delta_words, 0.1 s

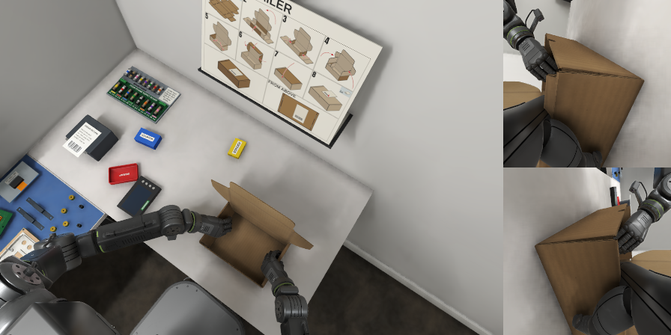R 81 1082 110, 36 79 50, -82 2 57, 8, tips 13 27 104, 18 48 105, 3 48 105, -11 47 102, -23 47 92. L -100 1086 236, 31 80 51, -83 -2 55, 21, tips 11 -24 103, 17 -58 105, 3 -56 104, -11 -55 103, -23 -57 92. Base. Camera 1112, 0 93 37, 100 0 0

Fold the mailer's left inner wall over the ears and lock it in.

R right 1 down 1 away 1 tipaway 0 close 2t500502500i499500500m500499500r501498500l500500500 L left 1 up 4 away 4 tipaway 1 cw 1 tipright 1 close 16t503483496i500507498m500504499r500501500l500501500 B500500500
